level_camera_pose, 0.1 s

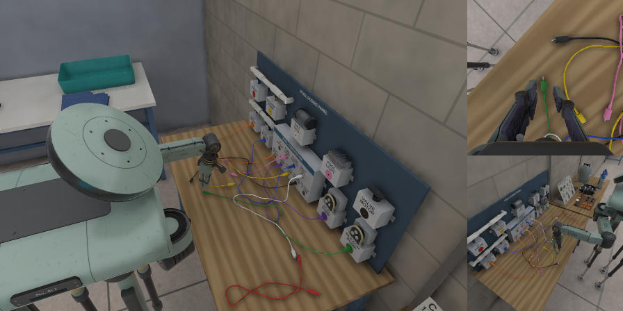R -134 995 1018, -16 98 7, 41 0 91, 30. Base. Camera 1072, 0 63 77, 100 0 0
R467749504484598507541500591030 B500500500

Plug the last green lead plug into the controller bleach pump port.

R468750504484598507539500592030
